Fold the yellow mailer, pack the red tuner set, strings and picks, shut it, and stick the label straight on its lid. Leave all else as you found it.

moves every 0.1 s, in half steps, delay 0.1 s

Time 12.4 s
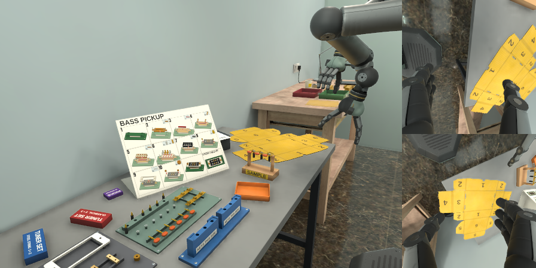C518 R655561583469594486423467445097t500444645i523558646m500558646r477558646e729463634 L642595524476595518422470556126t500576645i523426647m500426647r477426647e601491483

R553584543484524526500t500505500i500494500m500494500r500494500e633592531 L526526519502500503500
R550584543485522528500t500506500i500495500m500495500r500495500e634598515 L526526519502500503500
R549586541487522527500t500506500i500495500m500495500r500495500e635598497 L524526517502500503500e522514548
R545584539487522527500t500506500i500495500m500495500r500495500 L523524515502500503500e524512547
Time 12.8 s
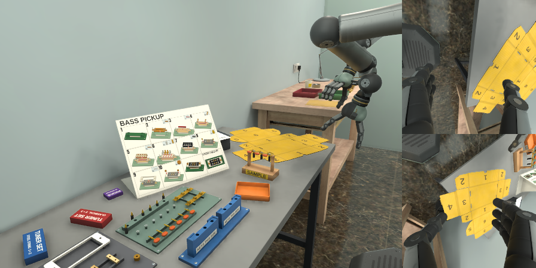C518 R665579593449584483423447464086t500449645i523552646m500552646r477552646e757482641 L647600529474595519423467555126t500576645i523426647m500426647r477426647e605497492

R538582536487520527500t500506500i500495500m500495500r500495500 L522524517502500503500e522520538
R532580531488518528500t500506500i500495500m500495500r500495500 L519524513
R527578527490518527500t500506500i500495500m500495500r500495500 L519524513502500503500
R519576523491514526500t500506500i500495500m500495500r500495500 L519522513
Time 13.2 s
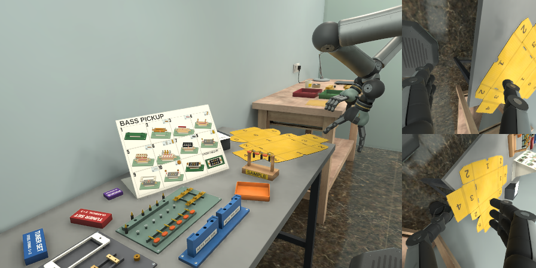C518 R673597602432571485431430482074t500455645i523547646m500547646r477547646e777496637 L652606533471594520424465555126t500576645i523426647m500426647r477426647e610501502

R511570519493512527500t500506500i500494500m500494500r500494500e495562489 L518520512
R501568512495510528500t500503500i500495500m500495500r500495500e482572488 L515516511501500502500
R495570506495508528500t500504500i500494500m500494500r500494500 L516514508504500502500
R487572502496508532500t500504500i500495500m500495500r500495500 L512512506
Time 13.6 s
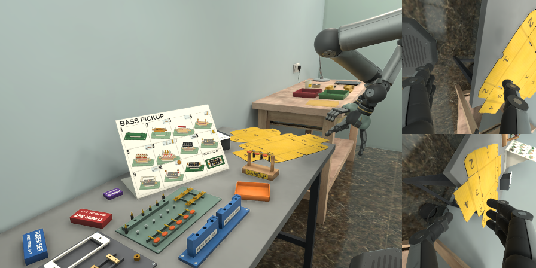C518 R675613606418556488444417492063t500460645i523541646m500541646r477541646e777509635 L656610536470593521425463554126t500576645i523426647m500426647r477426647e614506507

R484570499497510534500t500505500i500495500m500495500r500495500 L510510503
R487554495498508528500t500504500i500495500m500495500r500495500 L507506503
R489538495500506520500i500498500m500498500r500498500 L504504502501500502500
R492518496501504512500t500510498i500495499m500495499r500495499
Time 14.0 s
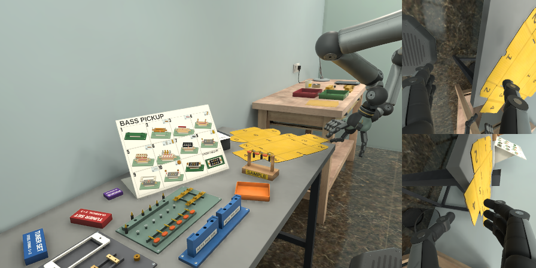C518 R673626607408537492463407497054t500464645i523535646m500535646r477535646e769529628 L657612537470593522425462554126t500576645i523426647m500426647r477426647e616508509

Rt500501500i500498500m500498500r500498500
Rt500506499i500497500m500497500r500497500
Rt500497501i500500501m500500501r500500501
hold
hold
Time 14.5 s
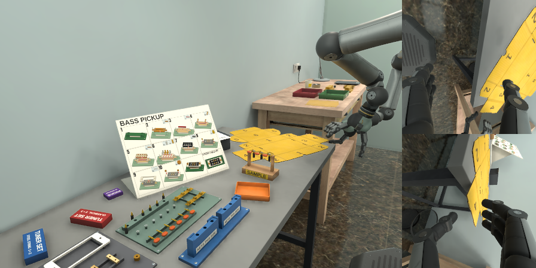C518 R672628606406534493466406497048t500467645i523533647m500533647r477533647e767534626 L657613537469592522425462554126t500576645i523426647m500426647r477426647e617509510

Rt500498500 L499498496
R502496496 L498498494
hold
hold
hold
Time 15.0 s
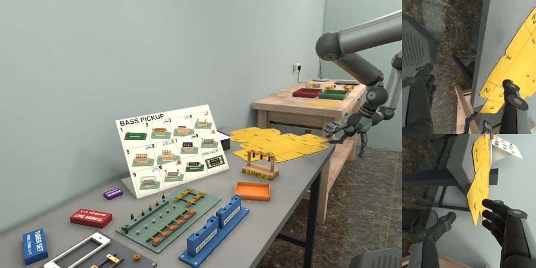C518 R672627606406534493466406497050t500466645i523533647m500533647r477533647e767534626 L657613537469592522425462554126t500576645i523426647m500426647r477426647e617509509

R496500498t500504500i500496500m500496500r500496500
R490500497500500503500t500505500i500495500m500495500r500495500
R485500496499500506500t500505500i500494500m500494500r500494500
R480500497499500506500t500505500i500494500m500494500r500494500
R475502496500500507500t500505500i500494500m500494500r500494500
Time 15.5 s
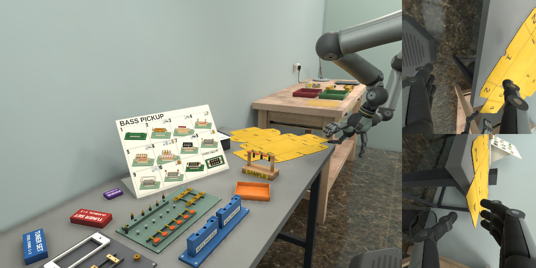C518 R670628606406532493468405498042t500469645i523529647m500529647r477529647e766536625 L657613537469592522425462554126t500576645i523426647m500426647r477426647e617509509

R472504495501500509500t500505500i500494500m500494500r500494500
R470504497500500510500t500505500i500494500m500494500r500494500e471526484
R472502498499500508500t500505500i500494500m500494500r500494500
R473502497500500507500t500505500i500495500m500495500r500495500
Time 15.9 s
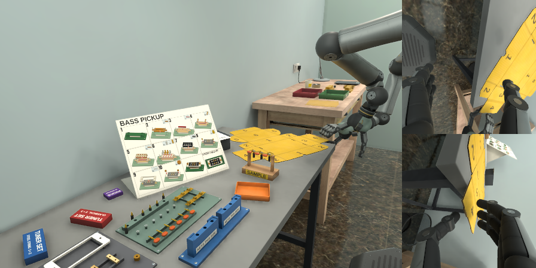C518 R664629606404526493474403498031t500474645i523522647m500522647r477522647e761541622 L657613537469592522425462554126t500576645i523426647m500426647r477426647e617509509

R478504496500500507500t500505500
R483502497t500503499i500498499m500498499r500498499
R489500495500500503500t500508497i500495498m500495498r500495498
Rt500502500i500499500m500499500r500499500
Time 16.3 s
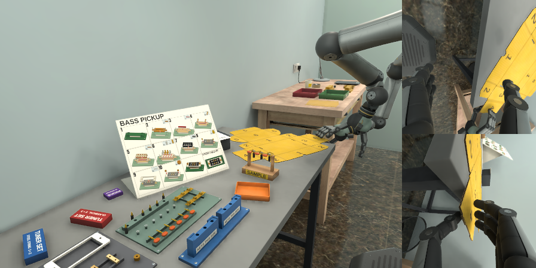C518 R659630605403522493478402499021t500479645i523518647m500518647r477518647e758545619 L657613537469592522425462554126t500576645i523426647m500426647r477426647e617509509

Rt500504499i500498500m500498500r500498500
Rt500506498i500497499m500497499r500497499
Rt500500501i500498500m500498500r500498500
Rt500502502i500496501m500496501r500496501
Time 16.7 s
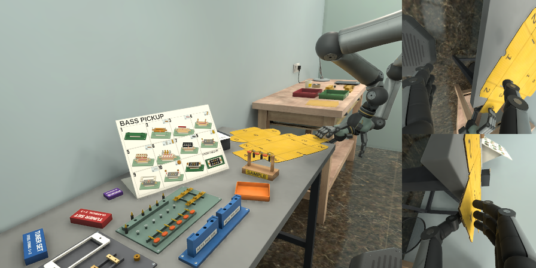C518 R659630605402521493479402499014t500484644i523515646m500515646r477515646e757545618 L657613537469592522425462554126t500576645i523426647m500426647r477426647e617509509

Rt500501502i500497501m500497501r500497501
Rt500503501i500496501m500496501r500496501
Rt500505500i500495500m500495500r500495500
Rt500505500i500495500m500495500r500495500
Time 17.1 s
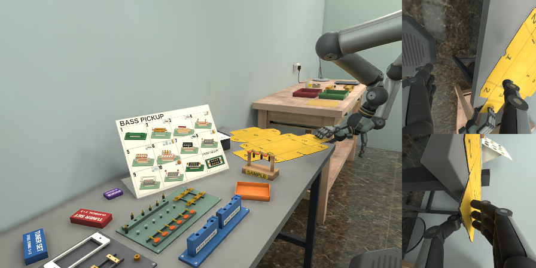C518 R659630605402521493479402499008t500485645i523511647m500511647r477511647e757545618 L657613537469592522425462554126t500576645i523426647m500426647r477426647e617509509

Rt500505500i500494500m500494500r500494500
Rt500503500
Rt500508496i500495498m500496498r500496498
Rt500517491i500492495m500492495r500492495
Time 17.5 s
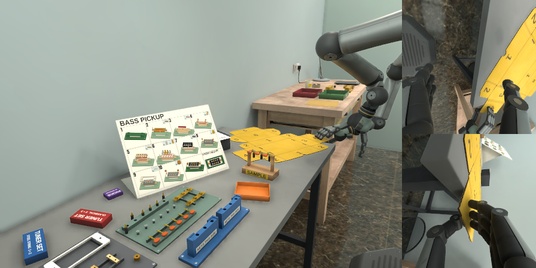C518 R659629605402521493479402499001t500488646i523507648m500507648r477507648e757545618 L657613537469592522425462554126t500576645i523426647m500426647r477426647e617509509

Rt500523486i500488493m500489493r500489493 L500500497
Rt500521488m500489494r500489494
Rt500521489m500488495r500488495
Rt500521489i500488495
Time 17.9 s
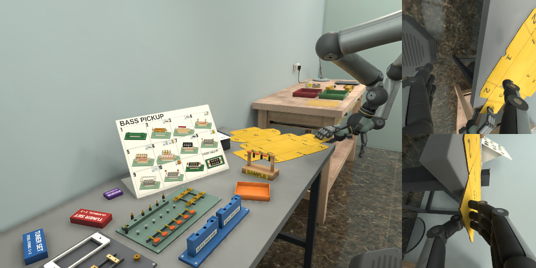C518 R658629605402521493480402499000t500491644i523506646m500506646r477506646e757545618 L657613537469592522425462554126t500576645i523426647m500426647r477426647e617509509

hold
R507500500500496500500
R516500501500492500500
R530498503502486499500
R538498505502478499500
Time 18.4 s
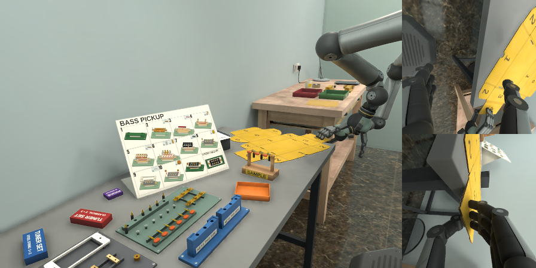C518 R661630606403520489480402498000t500491644i523507647m500506646r477506646e758545618 L657613537469592522425462554126t500576645i523426647m500426647r477426647e617509509

R546498506500472500500
R551500506499470498500
R552498507499470498500
R552498507500470500500
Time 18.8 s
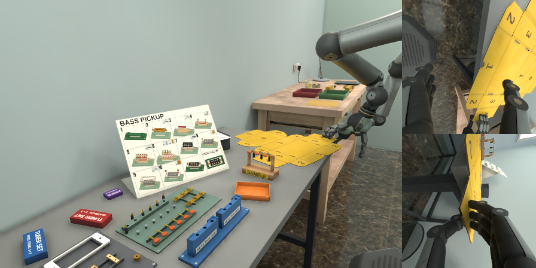C518 R671630607407521470480402494000t500491644i523507647m500506646r477506646e761542621 L657613537469592522425462554126t500576645i523426647m500426647r477426647e617509509

R548498505500470500500
R541498503499474498500
R528498502499482498500
R518498502502488499500
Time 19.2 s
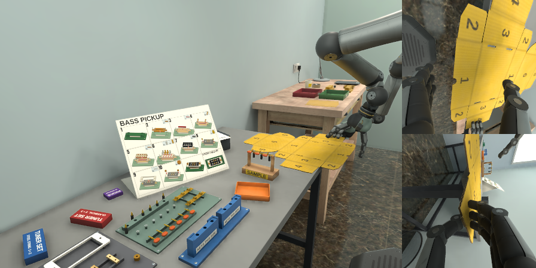C518 R681630609415521452482402490000t500491644i523506647m500506646r477506646e762542621 L657613537469592522425462554126t500576645i523426647m500426647r477426647e617509509

R509498499
R503498498500498500500
hold
hold
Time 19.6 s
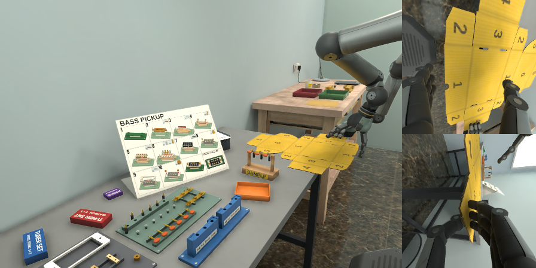C518 R683630609417520449483402489000t500491644i523506647m500506646r477506646e762542620 L657613537469592522425462554126t500576645i523426647m500426647r477426647e617509509

Rt500516492i500491496m500491496r500491496
R502498499t500506498i500497499m500497499r500497499 L500500497
Rt500499500i500501500m500501500r500501500 L502502499
L502504499
R499498498i500501500m500501500r500501500 L500504497
Rt500500499m500501500r500501500 L500506497501502502500
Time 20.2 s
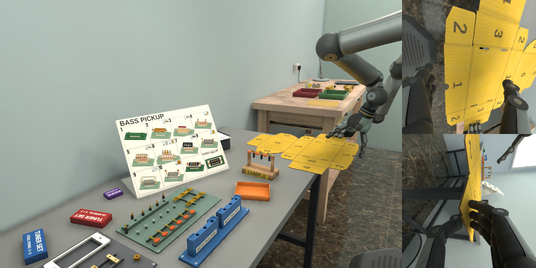C518 R683630609417521448482402489001t500488645i523508647m500508647r477508647e762542620 L657613537469592522425462554126t500576645i523426647m500426647r477426647e617509509

Rt500498500i500503500m500503500r500503500 L502508499
Rt500493500i500508500m500508500r500509500 L502508499
Rt500488500i500511500m500511500r500511500 L500508497
R502496499t500488500i500512500m500512500r500512500e493504497 L500510497501500502500
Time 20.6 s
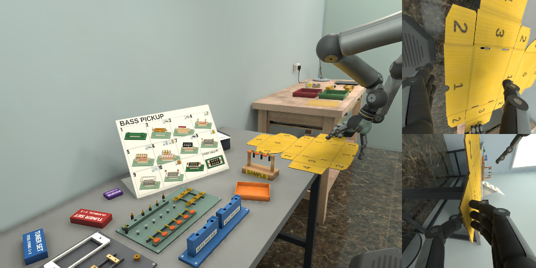C518 R683630609417521448482402489006t500487645i523510647m500510647r477510647e762542620 L657615537469592523426461554126t500576645i523426647m500426647r477426647e617510509

R506496501502500499500t500493500m500508500r500508500 L502510499
R516496506502500496500t500501500i500501500m500501500r500501500 L502510499
R541494520506502488500t500499500i500502500m500501500r500501500 L500510500
R561490530512504482500t500496500i500504500m500504500r500504500 L500512497501502502500
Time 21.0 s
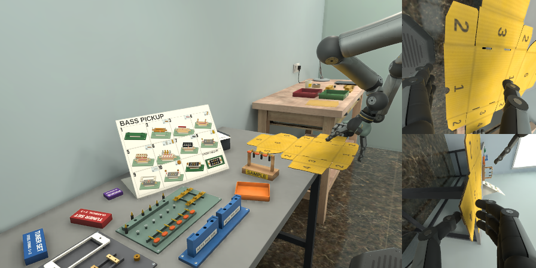C518 R684630610417522449481402489026t500477645i523521647m500521647r477521647e762541621 L657618538468592523426460554126t500576645i523426647m500426647r477426647e618512509

R547482525517502476500t500492500i500508500m500509500r500508500e529398558 L500512497
R521474509518496470500t500489500i500511500m500511500r500511500e525384556 L502510499
R497462495521488468500t500488500i500512500m500512500r500512500e517382547 L499508498501500502500
R481452487522480469500t500487500i500512500m500512500r500512500e506394535 L498506497
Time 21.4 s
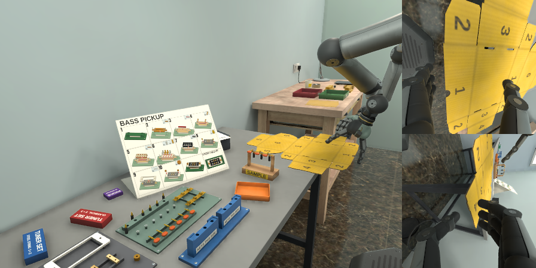C518 R693627616422542453464409478038t500472645i523527647m500527647r477527647e768521633 L657620538468592524427460555126t500576645i523426647m500426647r477426647e618514509

R471448484522476469500t500500499i500499500m500499500r500499500e500412524 L500506497
R460452479526474464500t500499500i500500499m500499500r500499500e484428519 L500508497
R449460473533472457500t500499500i500501500m500501500r500501500e456448517 L502510499
R431476458543474450500t500494500i500507500m500507500r500507500e414474514 L499510498501500502500
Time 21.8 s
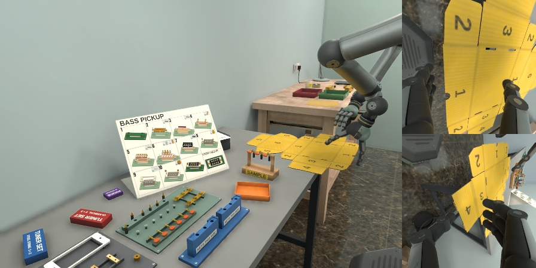C518 R688618612443566452450425456051t500465645i523533647m500533647r477533647e769501638 L657622538467591524427459555126t500576645i523426647m500426647r477426647e619515509

R412494442552480448500t500491500i500510500m500510500r500510500e360504507 L497512500
R405506435554484452500t500489500i500511500m500511500r500511500e320530489 L497512500
R406510437550488457500t500487500i500512500m500512500r500512500e308544465 L497510500
R413514437545490463500t500487500i500512500m500512500r500512500e308552438 L499508498503500500500e497508492
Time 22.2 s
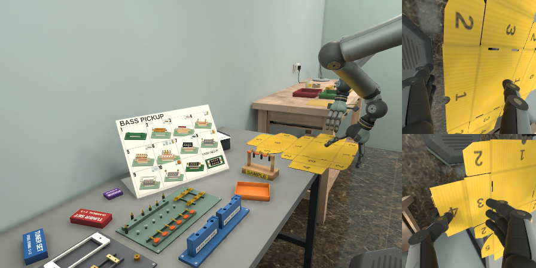C518 R673617602478594475439467428066t500458645i523542647m500542647r477542647e744500639 L657625538466591525427458554126t500576645i523426647m500426647r477426647e620517509

R427518442538494470500t500489500i500509500m500509500r500510500e338554424 L499508498e497514485
R454524459524498483500t500493500e396548437 L500508500e494516482
R478528476511498492500e447536460 L498508501e495514479
R494532492e477526477 L498504504e493510480
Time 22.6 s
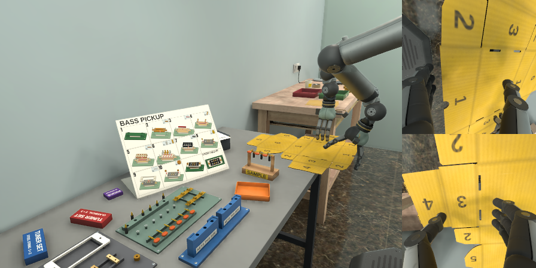C518 R658621592500600501440501420090t500445645i523553647m500553647r477554647e712511626 L656627539466591526427458554126t500576645i523426647m500426647r477426647e619520506

R500530497 L495502506e490504483
R500526497 L487500512e488498484
R502526499i500501500m500502500 L479498515e488496484
R502530499m500502500 L474498516
